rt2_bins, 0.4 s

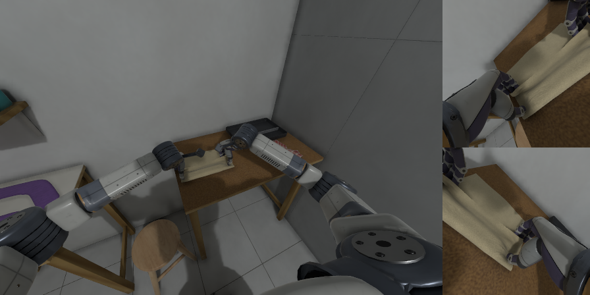R 598 -263 19, 0 0 -100, 99 12 0, 42, tips 15 18 124, 21 76 126, 4 75 125, -12 76 122, -28 78 109. L 602 -51 19, 0 -1 -100, -99 16 0, 42, tips 15 -18 124, 21 -75 126, 4 -75 125, -13 -76 122, -28 -77 110. Camera 128 -34 520, 71 -31 -63, -40 -92 0

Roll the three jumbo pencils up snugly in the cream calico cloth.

0 130 128 129 128 128 128 144 128 128 128 128 128 128 128 128 128 128 128 128 128 128 128 130 128 129 128 128 128 143 128 128 128 128 128 128 128 128 128 128 128 128 128 128 128
